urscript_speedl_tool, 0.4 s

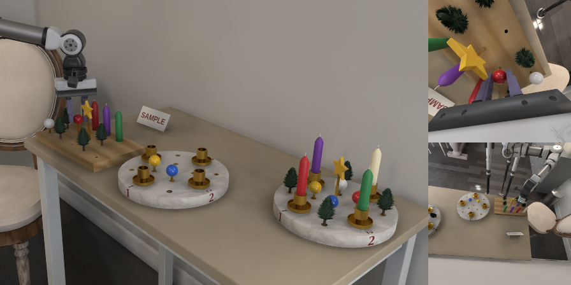R -380 498 1403, 1 100 0, -92 1 -40, 28. Base. Camera 575, 2 37 93, 100 -5 0

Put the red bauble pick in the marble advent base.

speedl(in_tool([0.003, -0.002, -0.202, 0.00, 0.00, 0.00]), a=5)
rq_move(255)
set_base([0.000, 0.000, 0.000])
